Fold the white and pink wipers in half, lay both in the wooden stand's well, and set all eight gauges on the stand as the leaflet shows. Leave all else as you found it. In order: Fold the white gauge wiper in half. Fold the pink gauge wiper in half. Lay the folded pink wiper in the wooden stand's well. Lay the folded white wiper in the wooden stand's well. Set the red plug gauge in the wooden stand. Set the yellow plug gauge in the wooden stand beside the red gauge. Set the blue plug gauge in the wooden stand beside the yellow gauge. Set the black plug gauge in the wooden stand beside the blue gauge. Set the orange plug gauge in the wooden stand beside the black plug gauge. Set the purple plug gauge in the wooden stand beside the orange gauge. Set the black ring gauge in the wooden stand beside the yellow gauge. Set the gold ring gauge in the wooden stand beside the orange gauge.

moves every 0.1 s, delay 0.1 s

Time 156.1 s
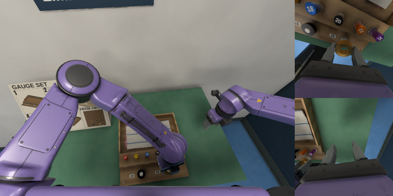C554 R575644314500600500596500529050e630558258 L523663270505599484595500530052e457561306 E500554

hold
hold
hold
L499501500
L498504499
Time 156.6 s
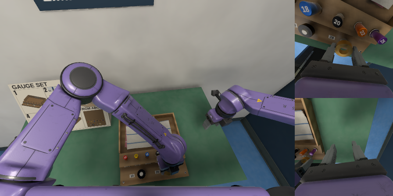C554 R575644314500600500596500529050e630558258 L524665270505599484595500530052e458562306 E500554

L498509499
L498514499
L499518499e502515501
L499520500e502518501
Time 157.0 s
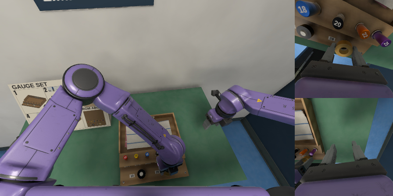C554 R575644314500600500596500529050e630558258 L523668270505599484595500530052e458564306 E500554

L500517500e502515501
L500513501e503508500
hold
hold
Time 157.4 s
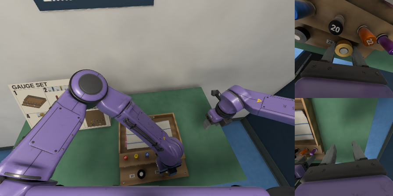C554 R575644314500600500596500529050e630558258 L523673270505599484595500530052e459569306 E500554

hold
hold
L500500500500500500514
L500500500500500500512
hold
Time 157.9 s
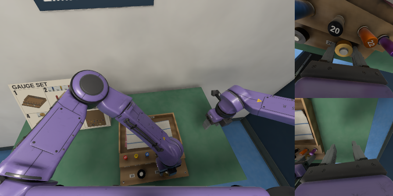C554 R575644314500600500596500529050e630558258 L523674270505599484595500530052e460569306 E500554

hold
L499497500
L499490500
L499478500
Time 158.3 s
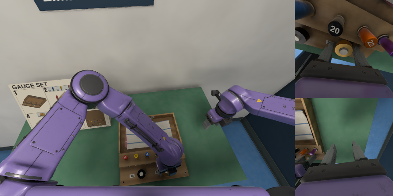C554 R575644314500600500596500529050e630558258 L523673270505599484595500530064e460569306 E500554

L500463500
L495455502500498500500e483470500
L487453507501495500500e474467500
L472460514501490501500e460467501
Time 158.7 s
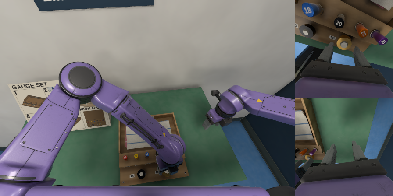C554 R575644314500600500596500529050e629558258 L523663270505599484595500531064e457562306 E500554

L456471523502484501500e449468499
L443480531502480502500e440468496
L434487535503477502500e433472492
L431489537503475503500e430474487
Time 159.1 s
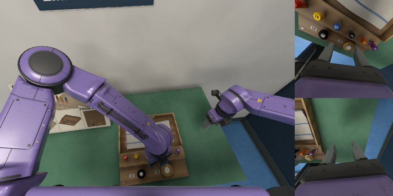C554 R575644314500600500596500530050e630558258 L510653277507599488589499546064e443552306 E500554

L429491536503474503500e429478482
L429491537503474503500e430481476
L429491537503474503500e432483470
L429491537503474504500e434487466
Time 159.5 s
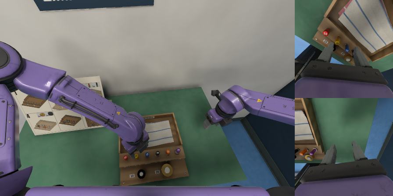C554 R575644314500600500596500529050e630558258 L488650289507599493573499568064e421545302 E500554

L428491536502474504500e437491461
L428491536502474505500e441495459
L428492536502475505500
L429492536502475505500
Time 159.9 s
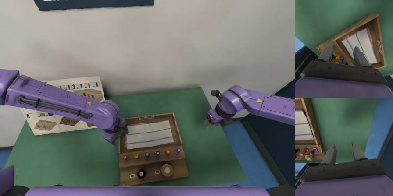C554 R575644314500600500596500529050e630558258 L467647301506600497552499585064e401541290 E500554

L431492535501476504500
L439493531501478504500e468504465
L451495524500483504500e476505474
L467497516500488503500e487504485
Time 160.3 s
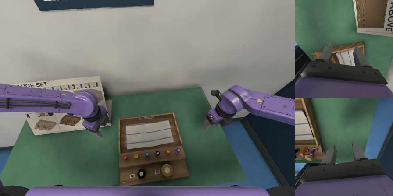C554 R575644314500600500596500529050e630558258 L447644311503600500529499596064e387541277 E500554

hold
hold
hold
hold
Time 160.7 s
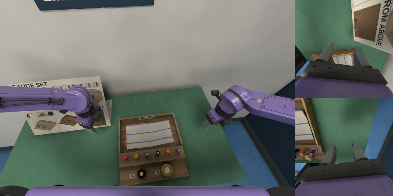C554 R575644314500600500596500529050e630558258 L441644314501600500522500598064e383543273 E500554

L499500500
hold
hold
hold
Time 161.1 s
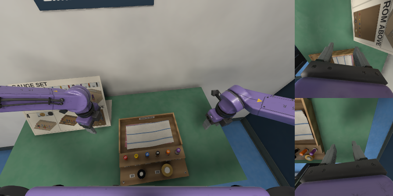C554 R575644314500600500596500529050e630558258 L440644314500600500522500598064e384542273 E500554

hold
hold
hold
hold
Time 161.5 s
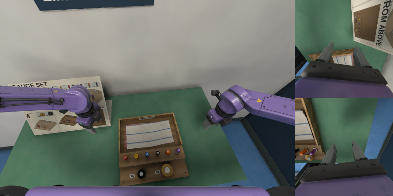C554 R575644314500600500596500529050e630558258 L440644314500600500522500598064e383542273 E500554

done
